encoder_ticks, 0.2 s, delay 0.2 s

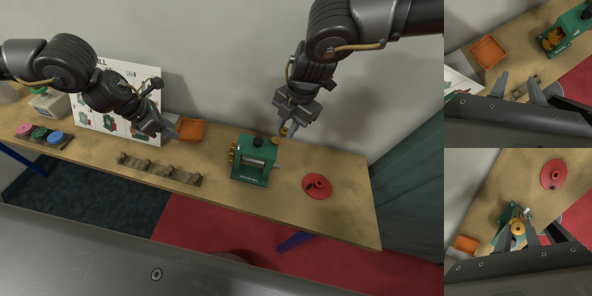R joints 115 10 -115 99 -65 21 -140, 514 -87 1071, 0 0 -100, -66 -75 0, 27. L joints 101 60 -103 133 -56 -10 -69, 465 247 1046, 33 -39 -86, -76 -65 0, 41. Torso joints 798. Base. Head 12 54. Camera 122 15 1484, 57 12 -81, 21 -98 0
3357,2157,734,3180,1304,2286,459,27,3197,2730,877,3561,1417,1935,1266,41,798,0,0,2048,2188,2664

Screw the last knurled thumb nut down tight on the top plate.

3405,2031,792,3145,1301,2351,383,0,3198,2729,878,3561,1416,1935,1268,41,798,0,0,2048,2188,2664
